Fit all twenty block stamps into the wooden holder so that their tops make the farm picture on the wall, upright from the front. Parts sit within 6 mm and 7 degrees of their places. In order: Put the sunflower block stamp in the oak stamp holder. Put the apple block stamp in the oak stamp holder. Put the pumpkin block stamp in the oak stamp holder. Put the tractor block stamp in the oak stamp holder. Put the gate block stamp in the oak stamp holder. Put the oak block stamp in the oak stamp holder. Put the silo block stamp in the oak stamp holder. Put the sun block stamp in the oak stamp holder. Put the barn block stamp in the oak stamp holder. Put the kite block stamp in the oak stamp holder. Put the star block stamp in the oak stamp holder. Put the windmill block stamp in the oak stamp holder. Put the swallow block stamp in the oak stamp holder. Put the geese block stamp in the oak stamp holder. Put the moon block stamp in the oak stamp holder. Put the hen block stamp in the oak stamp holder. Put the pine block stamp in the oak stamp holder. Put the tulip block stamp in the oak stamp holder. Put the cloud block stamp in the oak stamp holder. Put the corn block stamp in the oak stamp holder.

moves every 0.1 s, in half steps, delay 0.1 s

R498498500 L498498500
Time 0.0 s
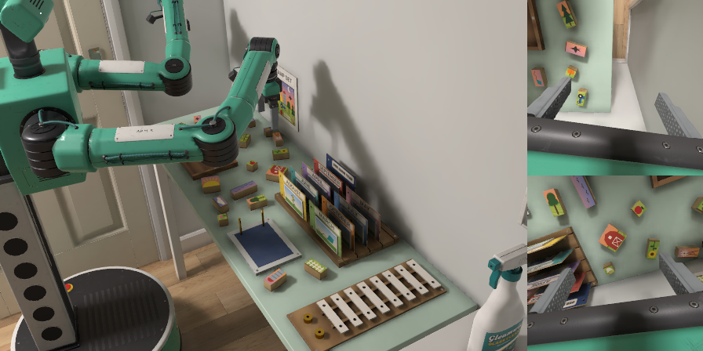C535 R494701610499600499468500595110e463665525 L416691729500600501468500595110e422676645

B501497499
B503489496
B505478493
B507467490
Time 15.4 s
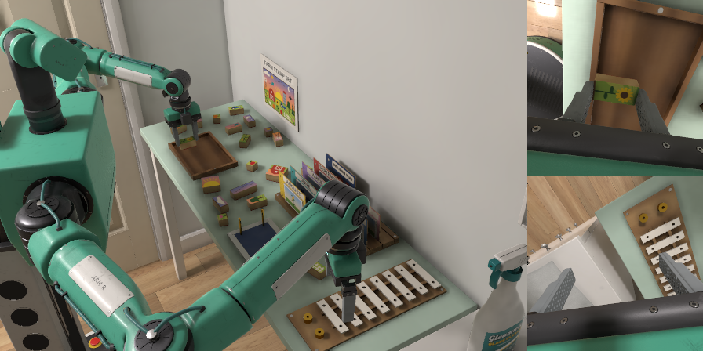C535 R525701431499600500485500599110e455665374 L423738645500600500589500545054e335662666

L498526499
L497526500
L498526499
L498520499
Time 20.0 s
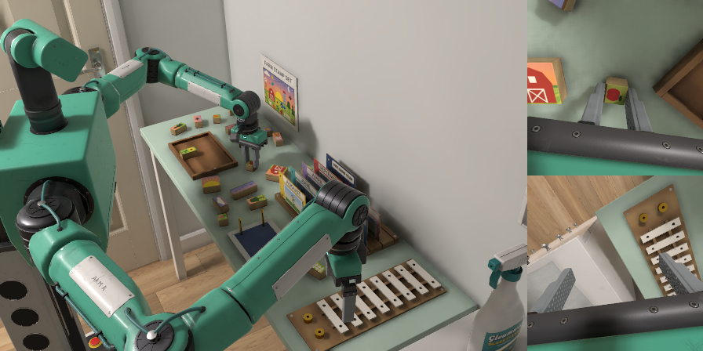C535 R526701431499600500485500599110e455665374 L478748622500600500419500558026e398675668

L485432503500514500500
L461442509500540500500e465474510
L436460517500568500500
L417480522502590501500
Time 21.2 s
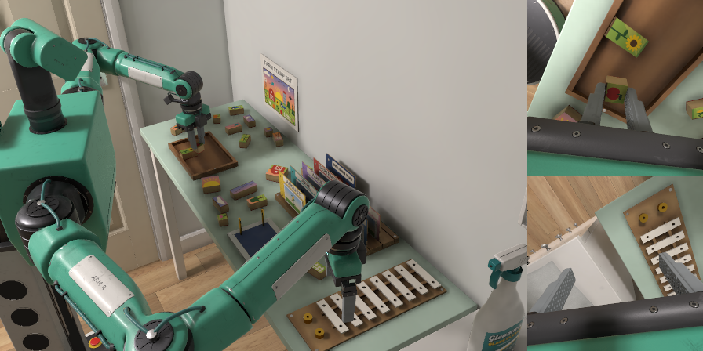C535 R525701431499600500485500599110e455665374 L432735635500600500571500570026e349665670

L455516510502550501500
L481508505500522500500
hold
hold
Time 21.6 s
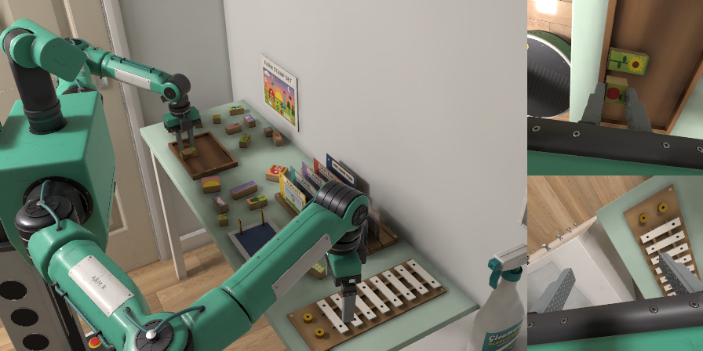C535 R526701431499600500485500599110e455665374 L424737637500600500589500545026e338663667

L498498499
L498502499
L498510499
L497518500
L497522500500498500500
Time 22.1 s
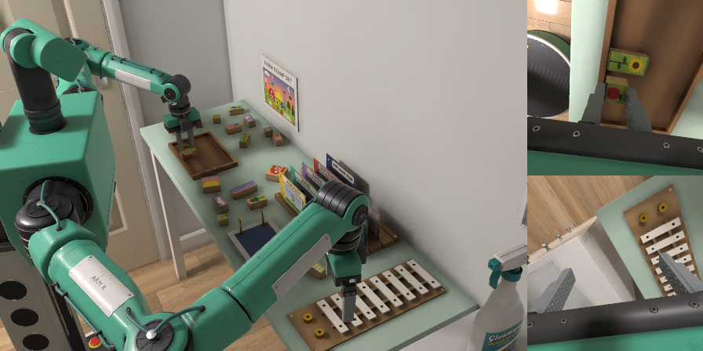C535 R525701431499600500485500599110e455665374 L424738637500600500589500546026e338663667

L497524500
L497528500
L497524500
L497518500
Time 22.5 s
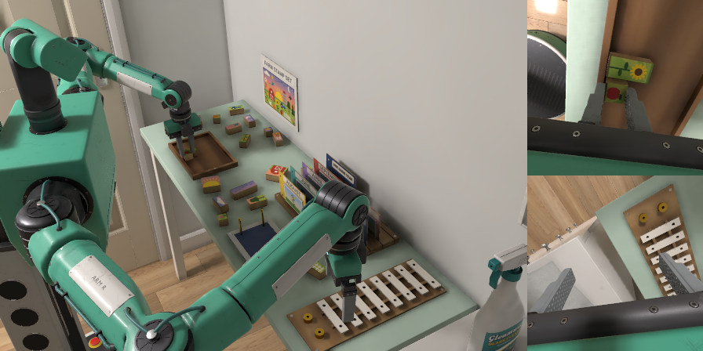C535 R526701431499600500485500599110e455665374 L424744637500600500589500546026e340663668

L496510499
hold
hold
hold
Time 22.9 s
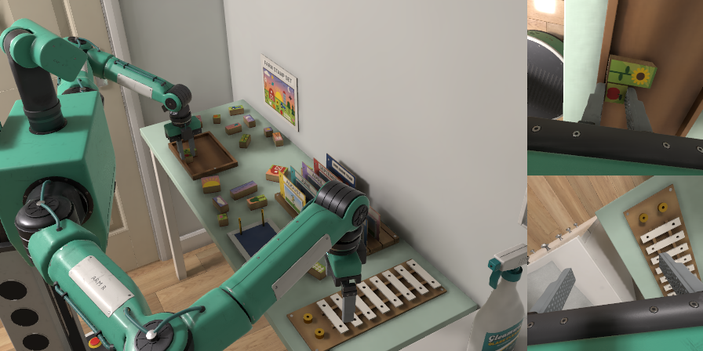C535 R525701430499600500485500599110e455665374 L424746637500600500589500546026e340663668

L498504499500500500510
L498504499500500500504
hold
hold
L498486499
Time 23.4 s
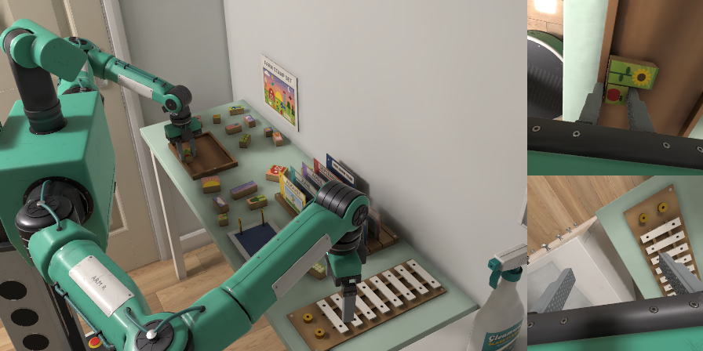C535 R526701431499600500485500599110e455665374 L424747637500600500589500546030e341663668

L497466500
L501454514500504500500
L511458540500508500500e493506496
L521472575500514500500e496508499
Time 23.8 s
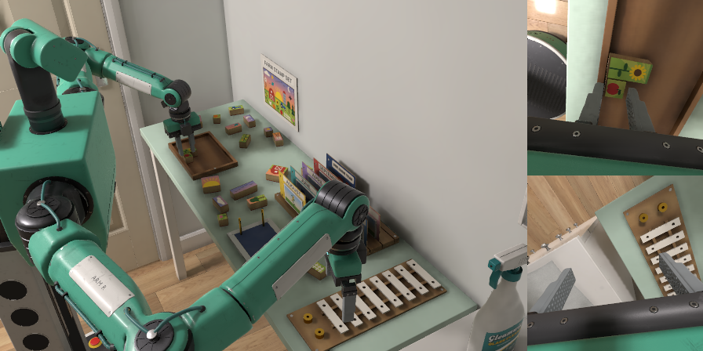C535 R525701431499600500485500599110e455665374 L424741638500600500589500545030e339662667

L529486605500520500500e509504502
L534496622502524501507e522506508
L535498626502524501500
L537498627500524500500
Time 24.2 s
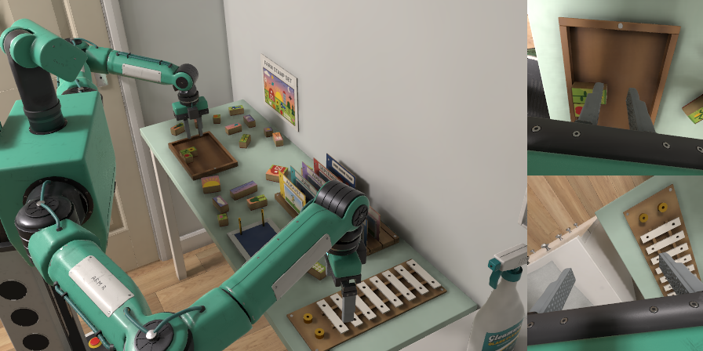C535 R525701431499600500485500599110e455665374 L430738659500600500595500532037e339664668

L537498627501526498500
L537498627501526498500
L535498626503524500500
L533506611503522500500
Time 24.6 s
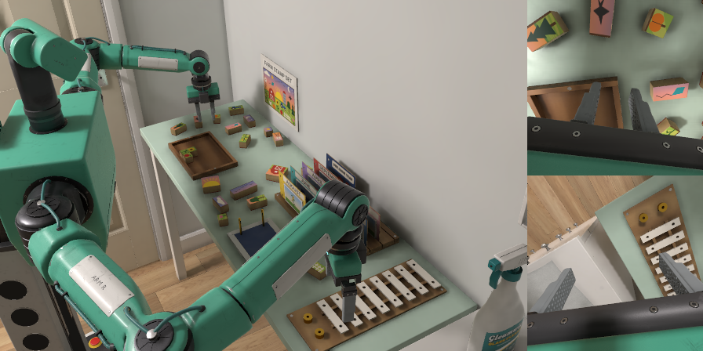C535 R525701431499600500485500599110e455665374 L438738687500600499599500514037e349665670

L523520585503516500500
L514520551503510500500
L506508521
L500500503
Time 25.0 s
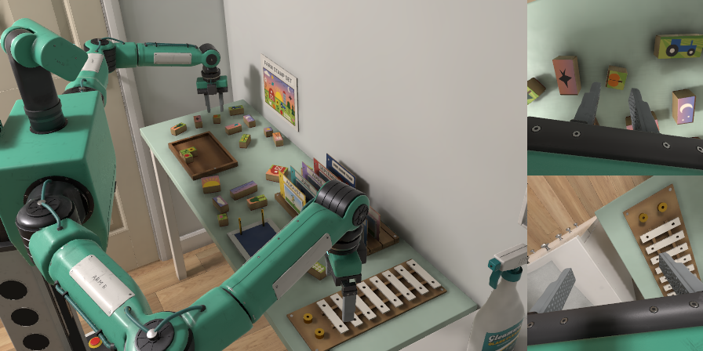C535 R526701431499600500485500599110e455665374 L444741706500600499600500502037e359667672

hold
hold
hold
L497524497
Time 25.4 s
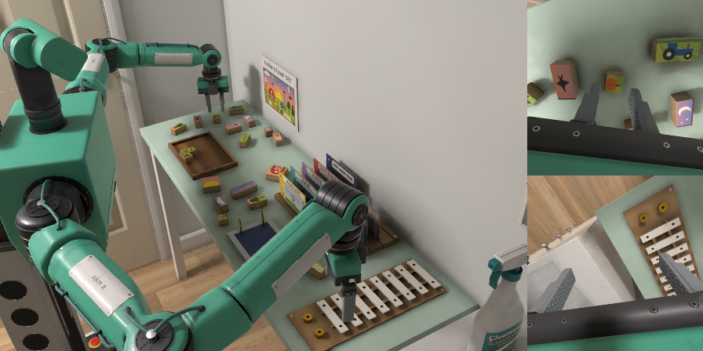C535 R525701431499600500485500599110e455665374 L444741706500600500600500501037e360667672

L497546495
L498538496
L498514499498502499482
hold
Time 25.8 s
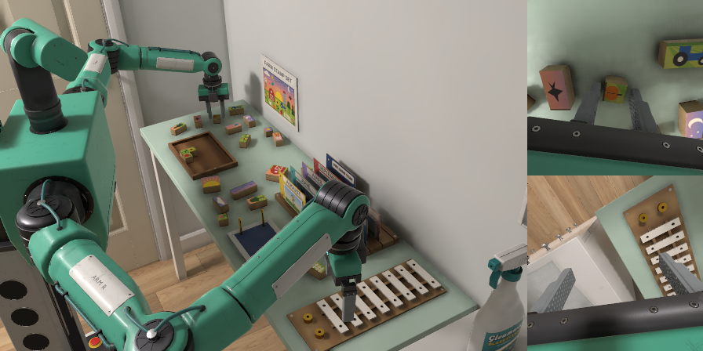C535 R526701431499600500485500599110e455665374 L444749706499600500600501501037e361667672

hold
hold
L500492497
L500462497
L497434495500498500490
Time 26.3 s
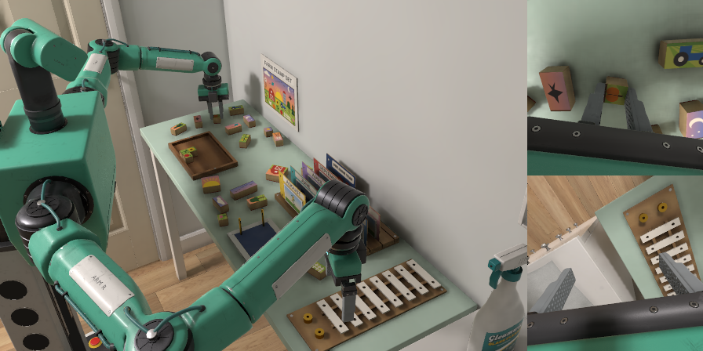C535 R526701431499600500485500599110e455665374 L444748706500600499600500501026e361667672

L488434477502494501500
L476450454500490500500
L465470426500484500500
L455486407500478500500e439494488
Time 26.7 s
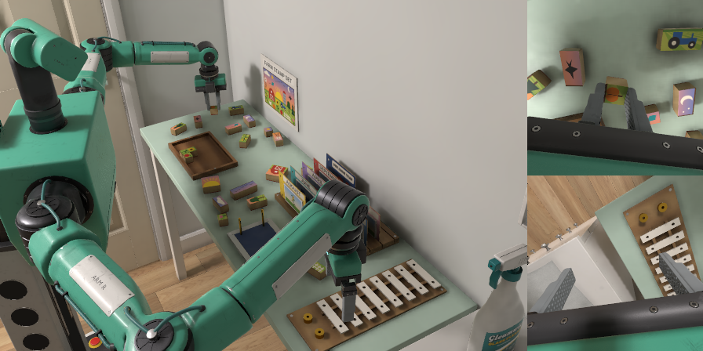C535 R526701431499600500485500599110e455665374 L442736701500600500600500505026e355665671

L451494396500476500500e438500487
L448498394497474500500
L448500394497474500500
L449500392499476502500
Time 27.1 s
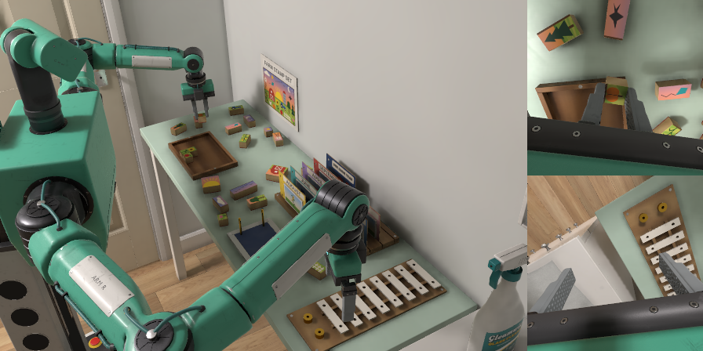C535 R525701431499600500485500599110e455665374 L432734680500600501598500522026e340664668

L451498394499476502500
L451502399498476499500e460496482
L460510417498480499500
L470518439497486500500
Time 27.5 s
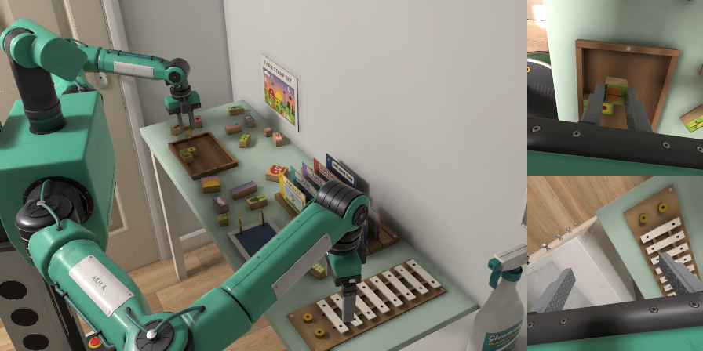C535 R526701431499600500485500599110e455665374 L421735658500600501592500539026e330662664

L483514467
L495504491500498500500
L498500499
hold
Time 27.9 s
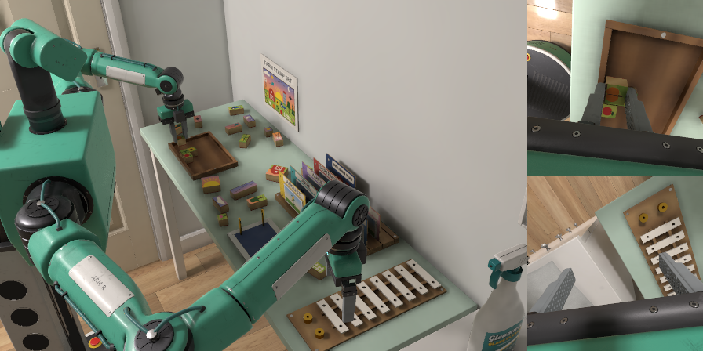C535 R526701431499600500485500599110e455665374 L417737650500600500589500545026e328661663

hold
hold
L497508500500502500500
L496516502
L497520500
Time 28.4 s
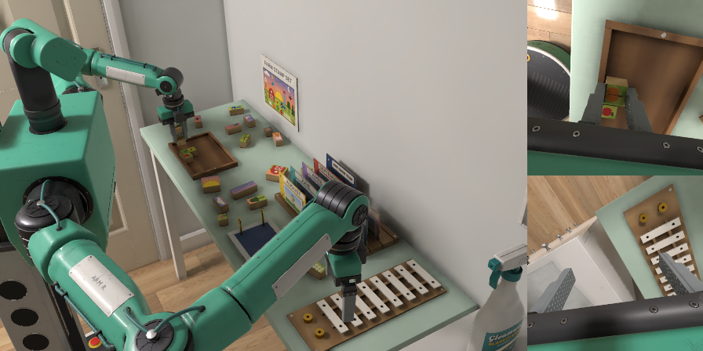C535 R525701431499600500485500599110e455665374 L417738650500600500589500545026e328661663

L498522499
L500526497
L500528497
L498522496
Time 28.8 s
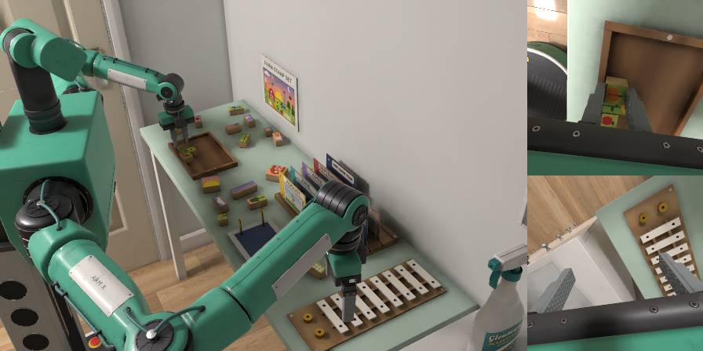C535 R525701431499600500485500599110e455665374 L417744650500600500589500545026e329661663

L495514496
hold
hold
hold
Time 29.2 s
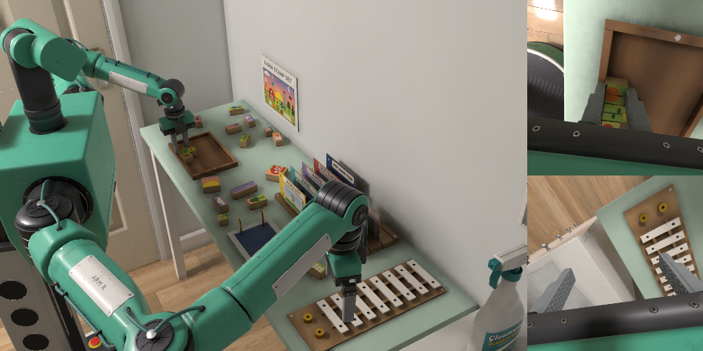C535 R525701431499600500485500599110e455665374 L417747649500600500589500545026e331661664

L498498499500500500510
L497498500500500500504
hold
hold
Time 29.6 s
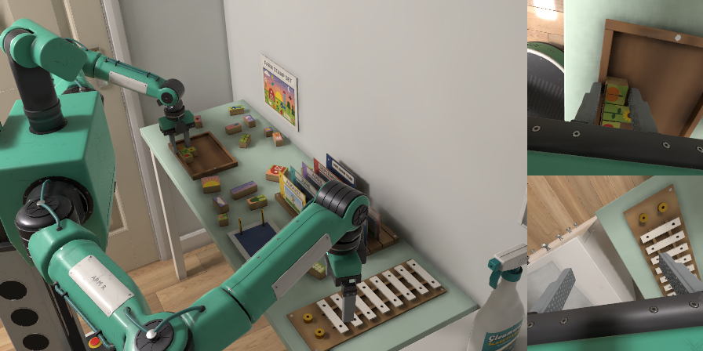C535 R526701431499600500485500599110e455665374 L417747649500600500590500545031e330661664

L498488499
L498466499e488510495
L508452512500494500500e494510498
L522456536500482500500
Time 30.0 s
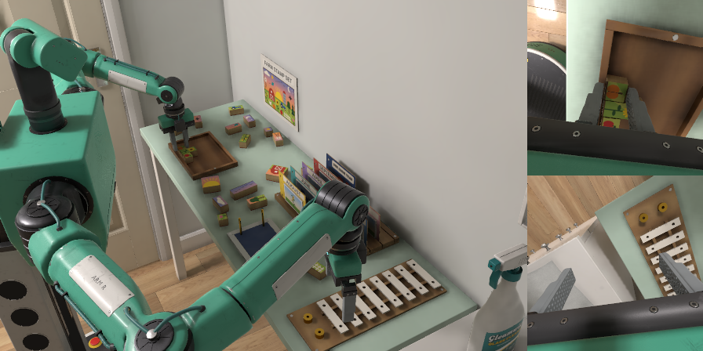C535 R526701431499600500485500599110e455665374 L417744649500600500590500545030e329661663

L543472564500466500500
L561488593500450500500
L572496607500442500507
L572498610500440500500
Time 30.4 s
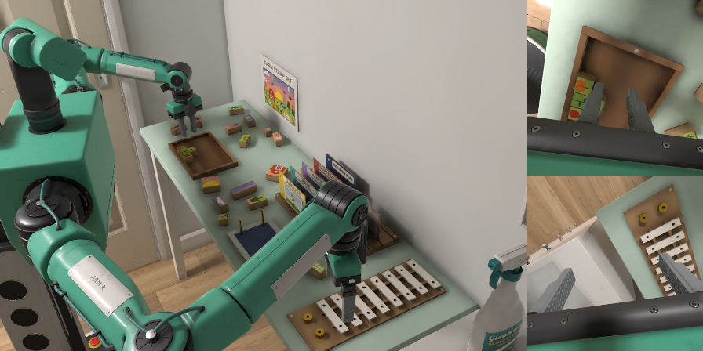C535 R525701430499600500485500599110e455665374 L426738663500600500576500565030e335663666

L569498610501440498500
L569498610501440498500
L572498610501440498500
L574498611501440498500
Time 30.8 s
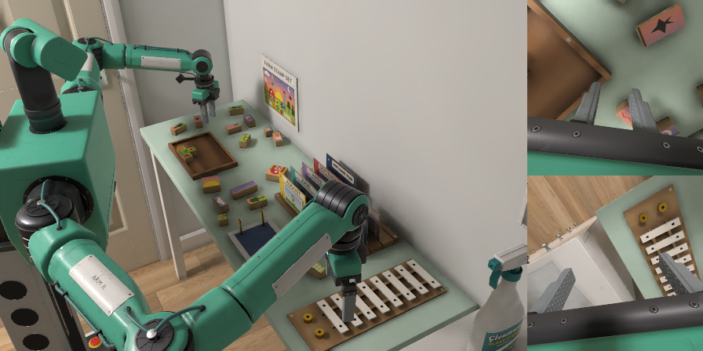C535 R525701431499600500485500599110e455665374 L442738687500600499540501592037e352665671

L571500612503440500500
L571500612502440501500
L563508597502448501500e614512494
L547522571503460500500
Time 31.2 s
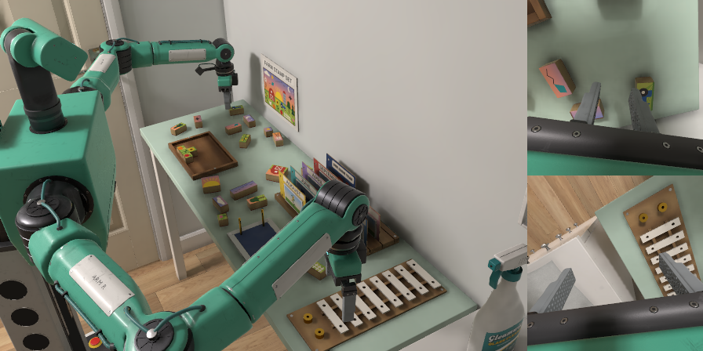C535 R525701431499600500485500599110e455665374 L458738712499600499496501600037e375669673

L528522544504476498500
L507512519503490500500
L499500504
hold
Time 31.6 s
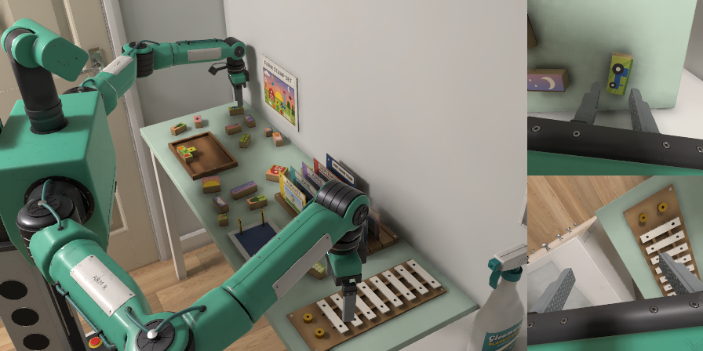C535 R526701431499600500485500599110e455665374 L465742722500600499476501597037e389671671

hold
hold
L499522502
L500542503501502498500
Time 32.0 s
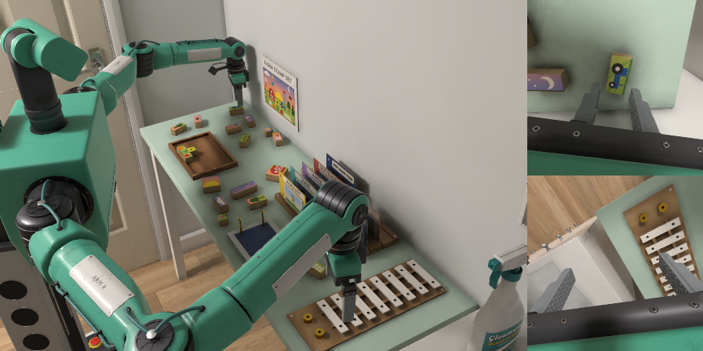C535 R526701431499600500485500599110e455665374 L465742722500600500476500597037e389671671

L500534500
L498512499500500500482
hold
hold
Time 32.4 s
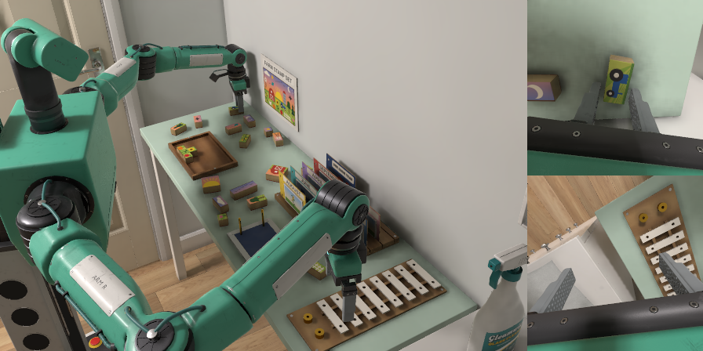C535 R526701431499600500485500599110e455665374 L465749723500600500477500597029e390673671

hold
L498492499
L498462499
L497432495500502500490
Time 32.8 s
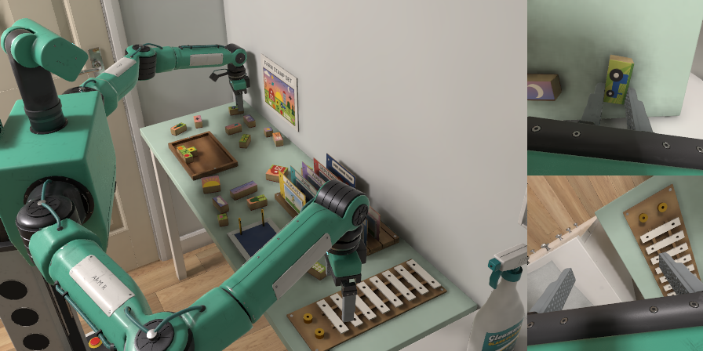C535 R526701431499600500485500599110e455665374 L465748723500600500477500597026e391673671

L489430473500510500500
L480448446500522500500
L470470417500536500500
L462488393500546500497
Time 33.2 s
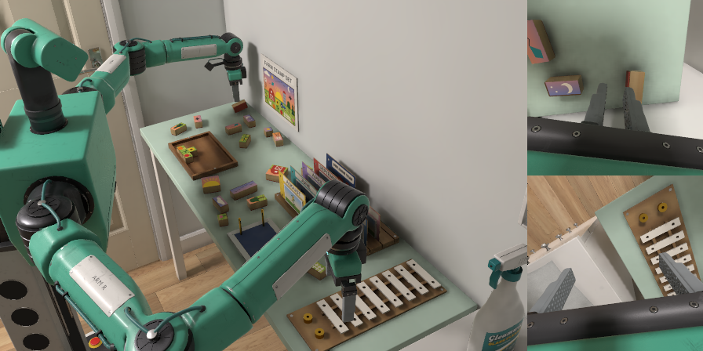C535 R525701431499600500485500599110e455665374 L463735715500600501488499599016e382669672

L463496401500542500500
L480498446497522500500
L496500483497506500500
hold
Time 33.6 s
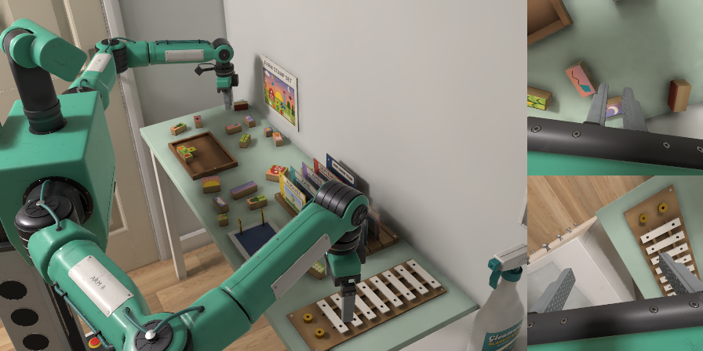C535 R525701430499600500485500599110e455665374 L457734700500600500511500599019e368668673

hold
hold
L503500521500494497518
L508504546501488493500
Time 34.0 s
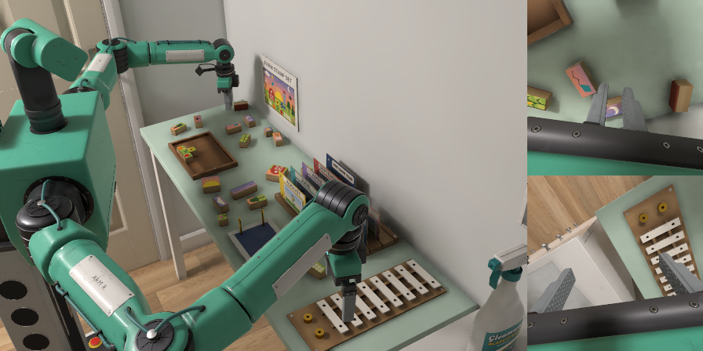C535 R525701431499600500485500599110e455665374 L457735700500600500511500599019e368668673

L513508568501482490500
L516512584499480489500
L518514588500478487500
L517516585502478488500
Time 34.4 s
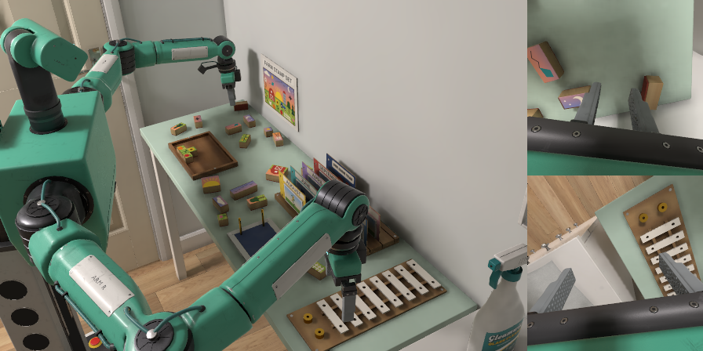C535 R525701431499600500485500599110e455665374 L461737716507600500497500600037e374669673

L513520568501482490500
L510522547502488491500
L504514524
hold
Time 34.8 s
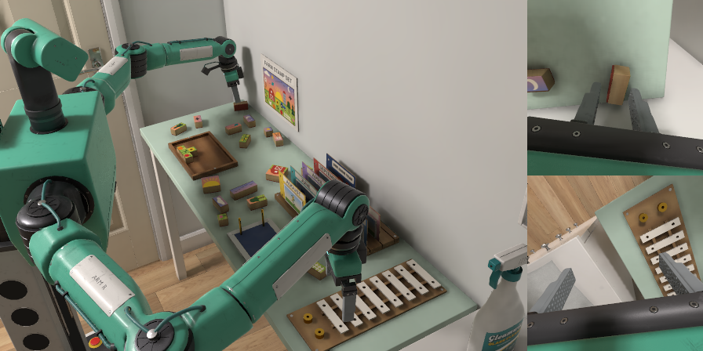C535 R526701431499600500485500599110e455665374 L464742730514599501485501599037e383672672

hold
hold
L500518497
L500538497
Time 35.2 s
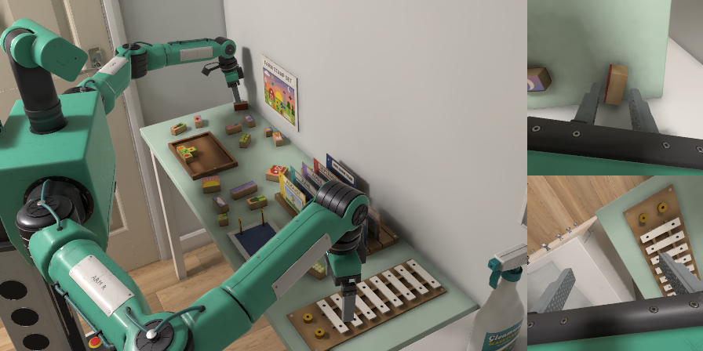C535 R525701431499600500485500599110e455665374 L464743730514599502485500599037e383672672

L500536497
L498520499500498500481
L498506499
hold
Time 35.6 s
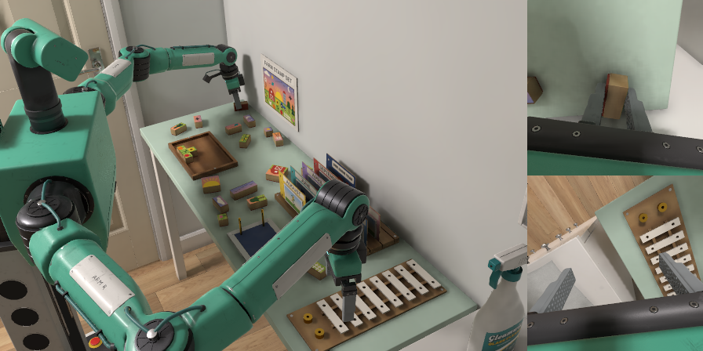C535 R526701431499600500485500599110e455665374 L464749730514599502485500599025e385675671

hold
hold
L500490497500502500490
L497480495500498500500
L486474483500486500500
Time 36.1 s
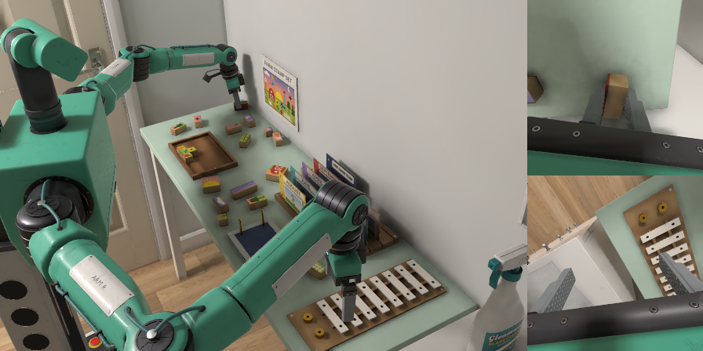C535 R526701431499600500485500599110e455665374 L464749730514599502485500599025e385674671

L471476466500470500500
L459482450500456500500
L452490436500446500500
L447498432498442499500
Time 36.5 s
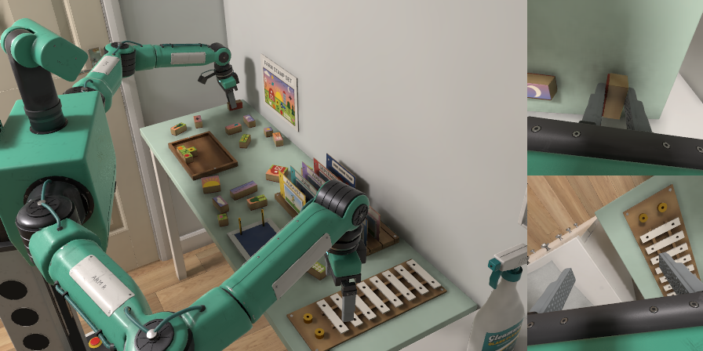C535 R525701431499600500485500599110e455665374 L457745722513599506460500592025e374671673

L449504434498444499500
L457510446498452499500
L468516457499464502500
L482518477499480502500
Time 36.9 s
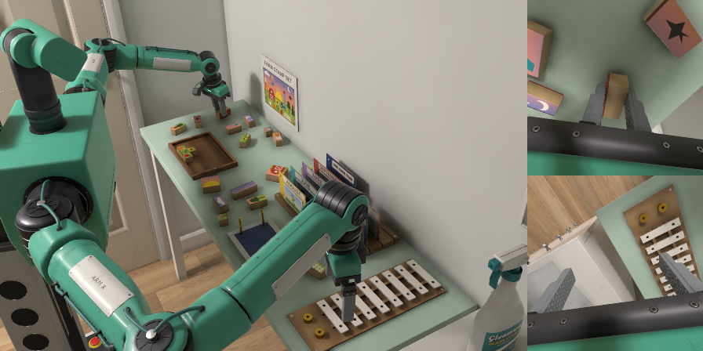C535 R525701431499600500485500599110e455665374 L447747709510599510429500570025e359667672

L494516492
L498508499
hold
hold
L498500499500500500510
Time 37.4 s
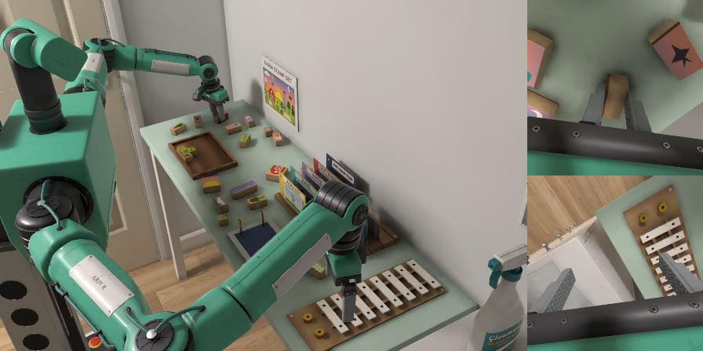C535 R525701431499600500485500599110e455665374 L446750707509599510425500566025e357666672

L498500499501500498505
hold
hold
L498480499
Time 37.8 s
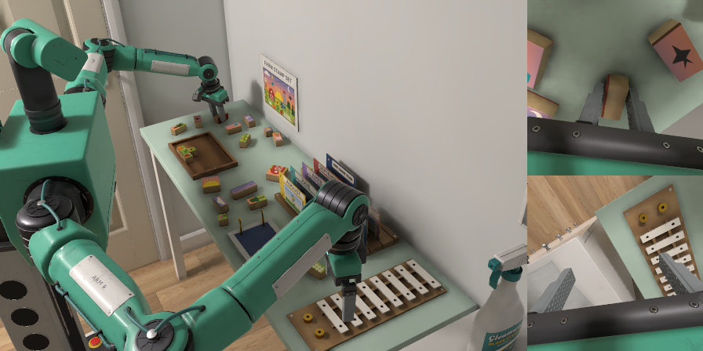C535 R526701431499600500485500599110e455665374 L446750707509599511425500566030e357666672

L498452499
L500446500503514497500
Re504500501 L499462502509538489500e470498496
L502476501515562479500e452494491
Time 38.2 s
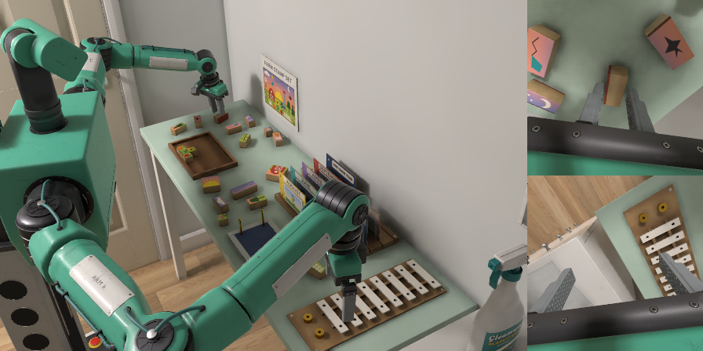C535 R526701431499600500485500599110e455665374 L446743707511599511427500569030e355665671

L502480501517582470500e447490489
L500484500516588469537e452492489
L500490503510580469500e464502490
L500496503504574470500
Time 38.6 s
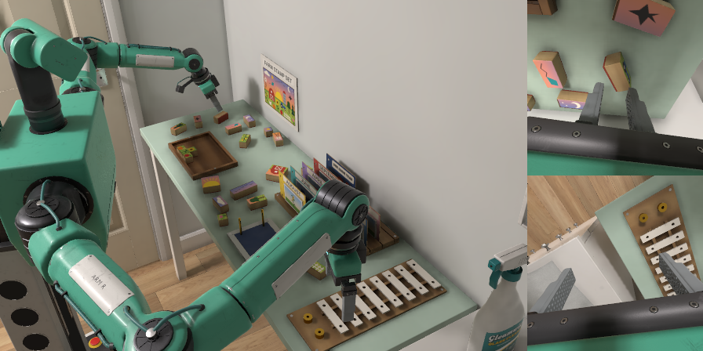C535 R525701431499600500485500599110e455665374 L447739707536593508475501597033e344664669

L502500501497572472500
L502502501495570472500
L503502500493570474500
L501506498492566475500
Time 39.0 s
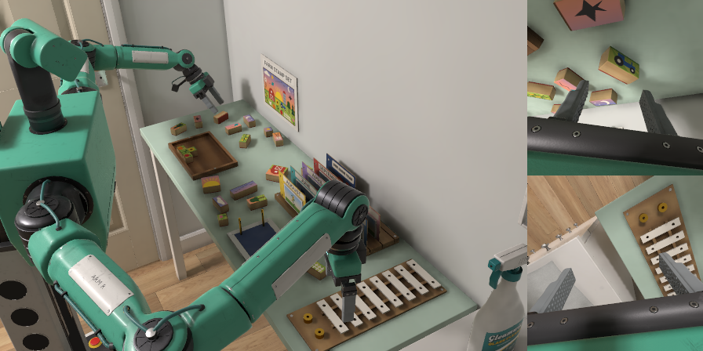C535 R525701431499600500485500599110e455665374 L447739708553583483529502596067e343666669

L501510498490560478500
L501506498492540485500
hold
hold
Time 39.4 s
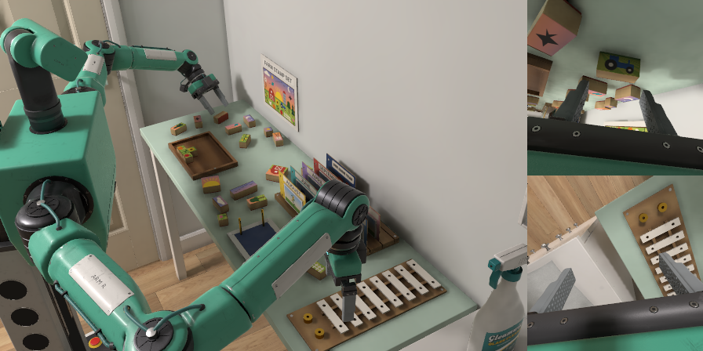C535 R526701431499600499485500599110e455665374 L448741709553572455565500576067e357668672

L497496497500500500500
hold
hold
L500510497
